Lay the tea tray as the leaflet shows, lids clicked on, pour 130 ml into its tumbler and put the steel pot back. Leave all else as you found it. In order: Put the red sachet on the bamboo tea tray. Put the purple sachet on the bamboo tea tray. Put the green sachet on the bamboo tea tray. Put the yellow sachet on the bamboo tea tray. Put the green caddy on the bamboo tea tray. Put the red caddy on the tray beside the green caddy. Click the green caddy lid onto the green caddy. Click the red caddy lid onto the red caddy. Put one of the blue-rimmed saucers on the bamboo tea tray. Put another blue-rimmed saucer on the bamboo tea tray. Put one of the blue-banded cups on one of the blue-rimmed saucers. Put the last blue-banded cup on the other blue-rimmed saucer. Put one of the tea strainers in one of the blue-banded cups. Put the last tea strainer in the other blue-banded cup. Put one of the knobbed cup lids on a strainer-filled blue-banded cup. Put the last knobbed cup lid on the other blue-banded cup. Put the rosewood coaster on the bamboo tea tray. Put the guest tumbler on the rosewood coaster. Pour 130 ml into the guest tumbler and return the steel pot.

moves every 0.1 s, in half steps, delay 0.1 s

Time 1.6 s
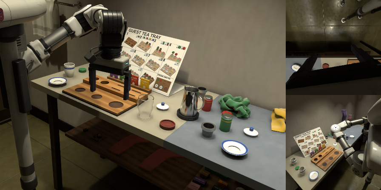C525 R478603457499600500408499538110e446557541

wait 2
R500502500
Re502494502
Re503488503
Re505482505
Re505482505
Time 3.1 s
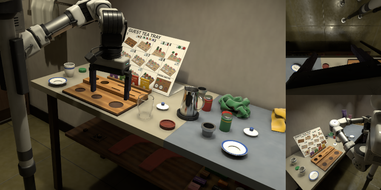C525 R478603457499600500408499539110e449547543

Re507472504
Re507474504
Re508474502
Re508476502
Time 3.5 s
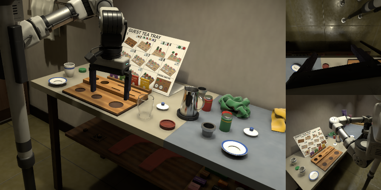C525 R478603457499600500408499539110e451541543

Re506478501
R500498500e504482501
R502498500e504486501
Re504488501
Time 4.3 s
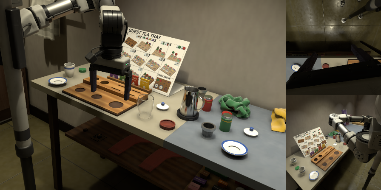C525 R478603457499600500408499539110e452535543

R500498500
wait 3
B500497498
B501492494
B501484489
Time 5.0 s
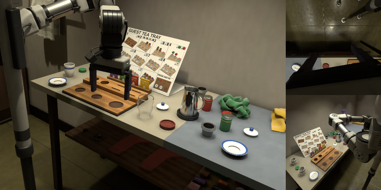C525 R478603457499600500408500539110e453535543

B501476483
B501470479
B502465475
B502461473
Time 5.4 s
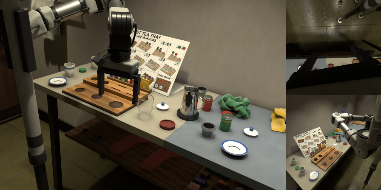C525 R487603449499600500410500543110e465535536

B502458470
B502457469
B502457469
B502458471
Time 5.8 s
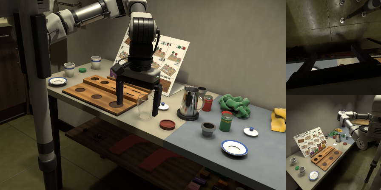C525 R502603433499600500413499550110e488535521

B502461473
B501466476
B501472480
B501478484
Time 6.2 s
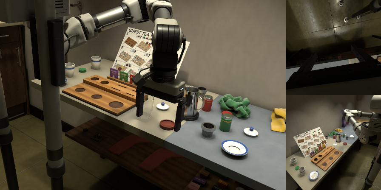C525 R516603416499600500417499556110e508535505

B501485489
B501492494
hold
hold
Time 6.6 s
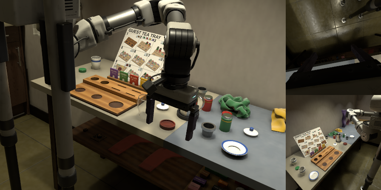C525 R522603408499600500419499559110e517535498

hold
hold
hold
E511503
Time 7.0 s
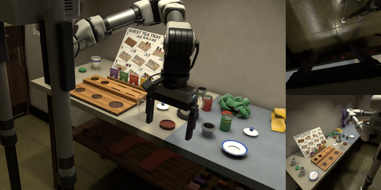C525 R522603408499600500419499559110e517535498

E536511
E570522
E605532
E630540
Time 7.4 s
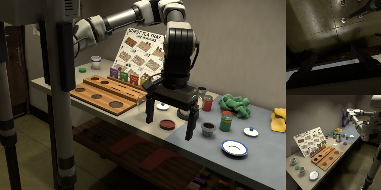C525 R522603408499600500419499559110e517535498

E642543
E638542
E619536
E586526
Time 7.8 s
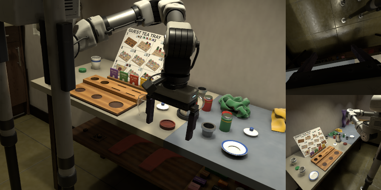C525 R522603408499600500419499559110e517535498

hold
hold
hold
hold
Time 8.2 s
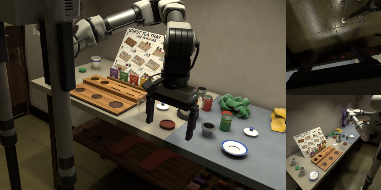C525 R522603408499600500419499559110e517535498

hold
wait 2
R495494531500492500460
R490490567500484500460e477514567
R485492605500476500460e460528604
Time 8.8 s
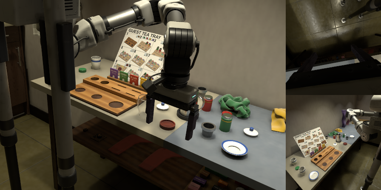C525 R521602410499600500418499558110e516535500

R482500625500472500460e440526621
R482506635500468500460
R479508637501466502463
R479510637501466502500
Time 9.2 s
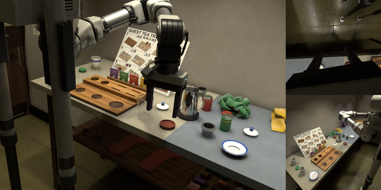C525 R518601433500600499409500542068e504539523

R481512636503468500500
R482512637503468500500
R481512636503468500500
R479512637500468500500
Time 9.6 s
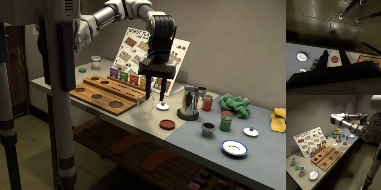C525 R514604460500600500402500520034e481542544

R478514635500468500500e349508551
R481514636501468502500e353502536
R481514636503468500500
R481514636501468502500
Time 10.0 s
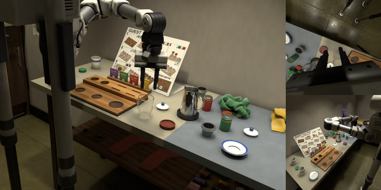C525 R510606487500600499400500498034e451544556

R481514636500468500500
R481516633502468499500
R480516634503468500500
R481516636503468500500
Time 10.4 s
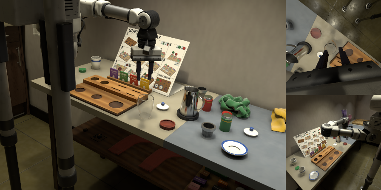C525 R506609514500600499403500475034e426549557

R481516636500468500500
R482518635500468500500
R482518635500468500500
R482518635503468500500
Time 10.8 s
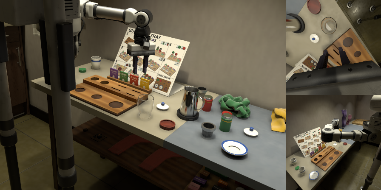C525 R502613542500600499411499455034e412552555

R482518635503468500500
R482520635502468499500
R484522633502468499500
R483524632502468499500
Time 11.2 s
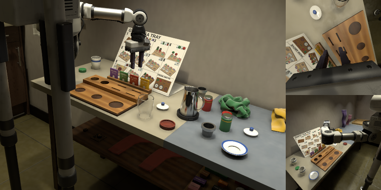C525 R498617569500600499423499436034e409554554

R485526625502470499500
R489528603502476499500
R494526574503482500500
R498518538
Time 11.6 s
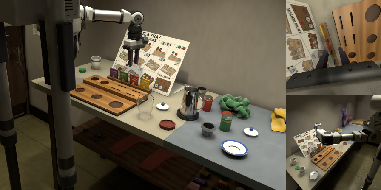C525 R494622593500600499438499422034e412558556

R502506513
R503500500500500500500
hold
hold
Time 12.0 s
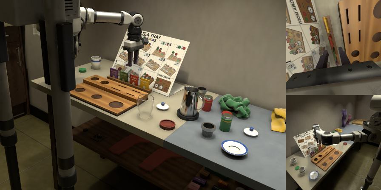C525 R493625598500600500441500419034e414559556

R507522502
R511546505
R514562505
R512562503499500498500
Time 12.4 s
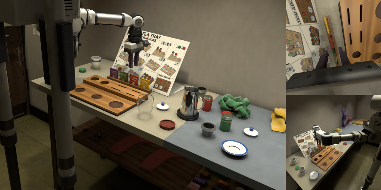C525 R495629598500600500441500419034e415561557

R508554501
R506548501
R503544500
R500540500
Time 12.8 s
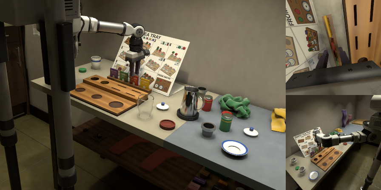C525 R496640599500600499441499419034e417567557

R498524501
hold
R500502500
hold
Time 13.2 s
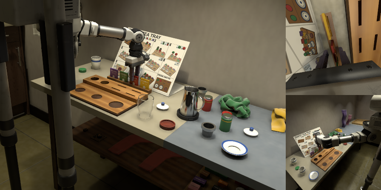C525 R496645599500600499441499419034e418570557

hold
R500498500500500500466
hold
hold
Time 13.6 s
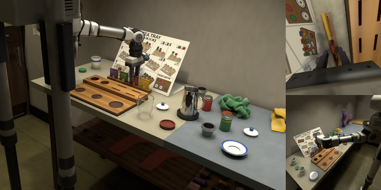C525 R496645599500600499441499419034e418570557

hold
hold
hold
R501490502
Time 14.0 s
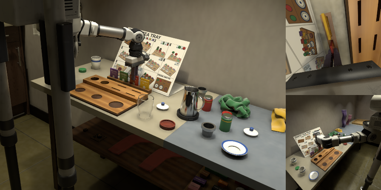C525 R496645599500600499441499419005e418570557

R501470502500500500500
R494454492
R478448477
R457456455e439482485
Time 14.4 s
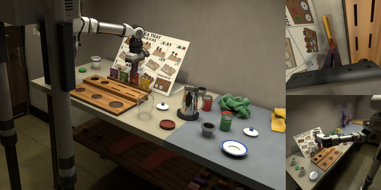C525 R496639598500600499441499419005e417567557

R436466433
R433484430
R449504443
R470514465
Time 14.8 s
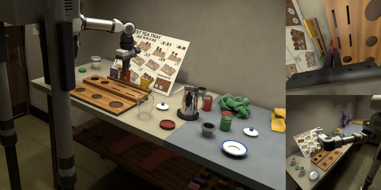C525 R484633586501600500441500419005e402564553

R487512485
hold
hold
hold
R502510499
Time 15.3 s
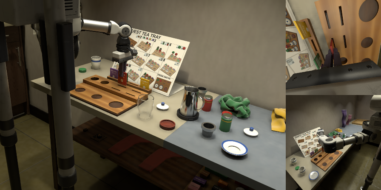C525 R481635583500600499441499419005e398564551

R500520497
R500530497
R499532498
R500534500
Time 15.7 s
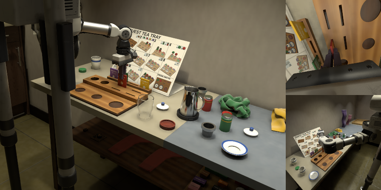C525 R482639582500600499441499419005e398566551

R500530500
R502520499
hold
hold
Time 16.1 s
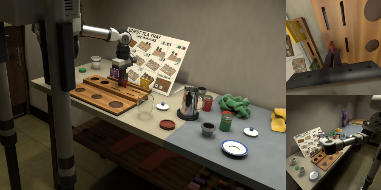C525 R481644582500600499441499419005e398568551

R500504500497500500529
hold
R500504500500500500500
hold
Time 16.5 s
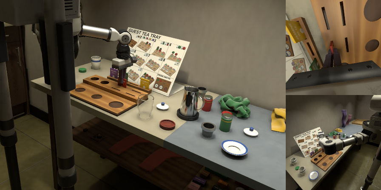C525 R481644582500600498441499419005e398568551

hold
hold
R500498500
hold
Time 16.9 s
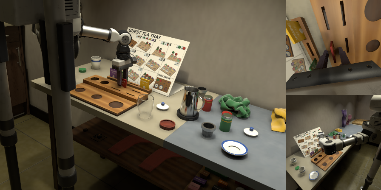C525 R482644582500600498441499419034e398569551

R500484500
R500458500
R495440514
R487442537
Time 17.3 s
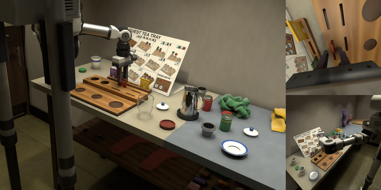C525 R481639582500600498441499419034e398567551

R475454571
R463468602
R457482621
R454496626
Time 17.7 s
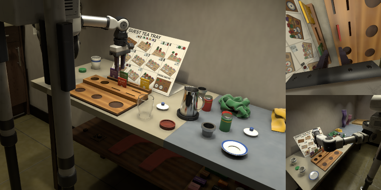C525 R476631598500600498441499419034e399562551

R460512611
R470526584
R482526550503502500500
R491516522
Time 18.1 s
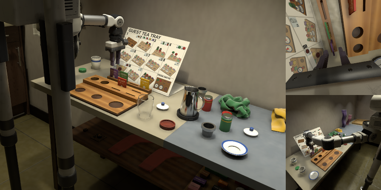C525 R469633618500600498441498419034e406564554

hold
hold
hold
R500526500500498500500
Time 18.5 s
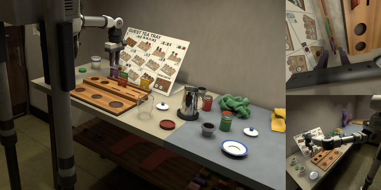C525 R468635619500600499441499420034e407565554

R499548498
R499560498
R500552500
R500532500501500502500
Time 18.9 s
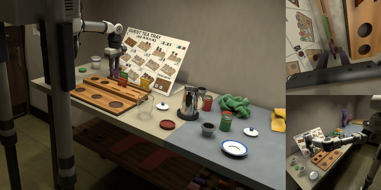C525 R468643619500600499441499419034e407569554

hold
hold
hold
hold
R498500501
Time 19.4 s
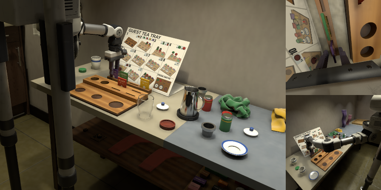C525 R468646619499600499441499419034e407571554

hold
hold
hold
R500500500500500500466
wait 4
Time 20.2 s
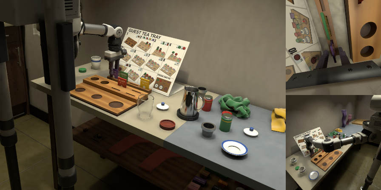C525 R468646619499600499441499419028e407571554

hold
hold
hold
R500490500
R500470500
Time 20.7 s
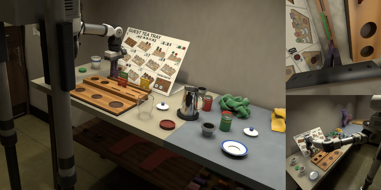C525 R468646619499600499441499419005e407571554

R498456487
R496454461
R509462431
R533466406e465486486
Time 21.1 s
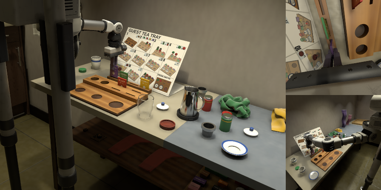C525 R467639616499600499441499419005e404567553

R565474400
R591480408
R607488419
R609494422
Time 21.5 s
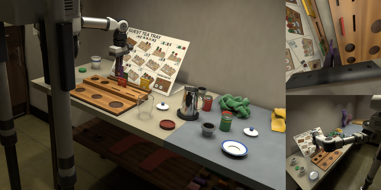C525 R478633598500600500441499419005e401564552

R597498416
R577504402
R547512401
R518520420
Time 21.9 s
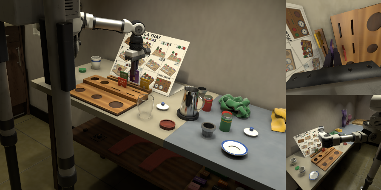C525 R498632581499600499441499419005e412563556

R500520450
R496512478
hold
hold
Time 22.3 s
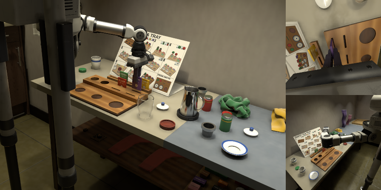C525 R500636569500600499441499419005e411564556

hold
R500510500
R502520499
R502530499
R501532502
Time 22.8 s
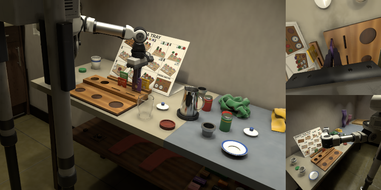C525 R500637569500600499441499419005e412565556

R501532502
R500528500
R500520500
R498508501
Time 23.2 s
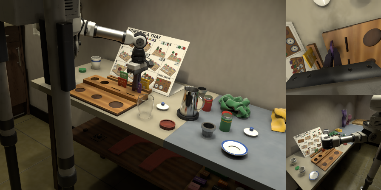C525 R500644569500600499441499419005e412568556

hold
hold
R500502500498500501529
hold
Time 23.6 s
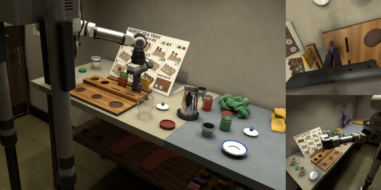C525 R500644569500600499441499419005e412568556

R500502500500500500500
hold
hold
hold
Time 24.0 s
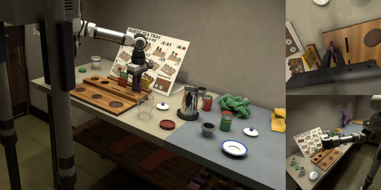C525 R500645569499600499441499419025e412568556

hold
hold
R498484501
R498458501
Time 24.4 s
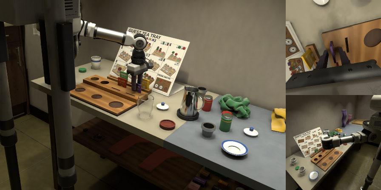C525 R500645569500600499441499419034e412568556

R495440516
R482442540
R467454576
R451466608e484492495
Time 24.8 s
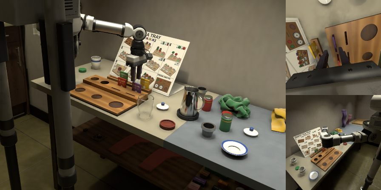C525 R498634574500600499441499419034e411563556

R443478629
R440494634
R448508618
R459524590
